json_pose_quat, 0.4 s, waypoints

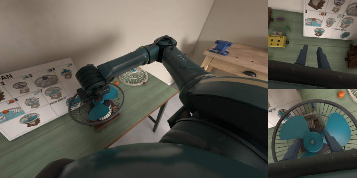R 443 -96 169, 53 -5 -85, -9 -100 0, 68. L 484 296 267, 54 -8 -84, -14 -99 0, 27. Base. Head -38 43. Camera 94 -51 506, 57 -45 -69, -62 -78 0
{"right": {"position": [0.443, -0.096, 0.169], "rotation": [0.014, 0.961, -0.041, 0.275], "gripper": 0.068}, "left": {"position": [0.484, 0.296, 0.267], "rotation": [0.020, 0.956, -0.069, 0.284], "gripper": 0.027}, "base": [0.000, 0.000, 0.000], "head": [-0.672, 0.758]}

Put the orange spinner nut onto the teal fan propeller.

{"right": {"position": [0.444, -0.098, 0.192], "rotation": [0.018, 0.960, -0.066, 0.271], "gripper": 0.065}, "head": [-0.669, 0.756]}
